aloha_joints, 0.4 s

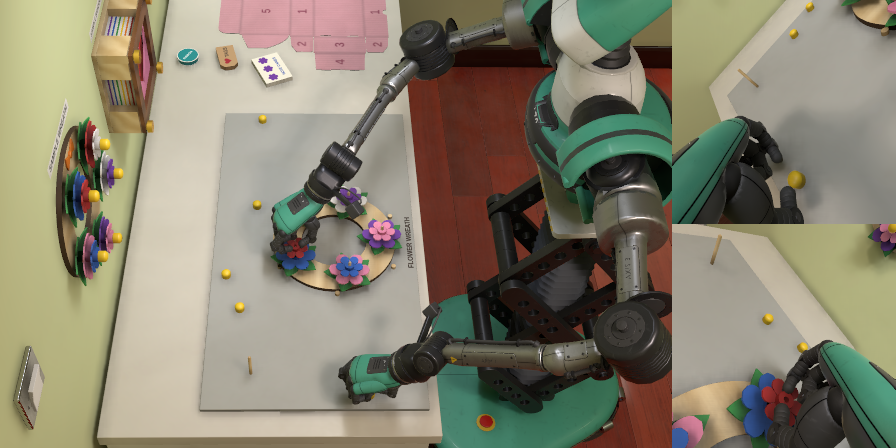R joints 65 13 -82 75 38 -55 46, 553 71 58, 0 1 -100, 91 42 1, 5, tips 18 32 106, 18 59 107, 7 44 68, -10 41 60, -22 40 54. L joints 62 87 -95 109 57 -22 27, 414 377 29, 0 0 -100, -97 25 0, 16, tips 17 -25 106, 17 -68 108, 7 -44 74, -10 -41 66, -21 -39 59. Torso joints 329. Base. Camera 521 1194 1491, -3 -64 -77, -100 1 2
[1.086, 1.527, -1.655, 1.906, 0.989, -0.387, 0.467, 0.17, 0.017, -0.025, 0.106, 0.017, -0.068, 0.108, 0.007, -0.044, 0.074, -0.010, -0.041, 0.066, -0.021, -0.039, 0.059, 1.134, 0.233, -1.435, 1.307, 0.661, -0.958, 0.806, 0.05, 0.018, 0.032, 0.106, 0.018, 0.059, 0.107, 0.007, 0.044, 0.068, -0.010, 0.041, 0.060, -0.022, 0.040, 0.054, 0.329, 0.000, 0.000, 0.000]

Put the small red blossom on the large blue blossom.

[1.086, 1.527, -1.655, 1.907, 0.989, -0.387, 0.467, 0.17, 0.017, -0.025, 0.106, 0.017, -0.068, 0.107, 0.007, -0.044, 0.074, -0.010, -0.041, 0.065, -0.021, -0.039, 0.060, 1.101, 0.240, -1.435, 1.302, 0.612, -0.907, 0.840, 0.04, 0.018, 0.032, 0.105, 0.018, 0.058, 0.107, 0.007, 0.044, 0.070, -0.010, 0.042, 0.060, -0.021, 0.040, 0.055, 0.329, 0.000, 0.000, 0.000]
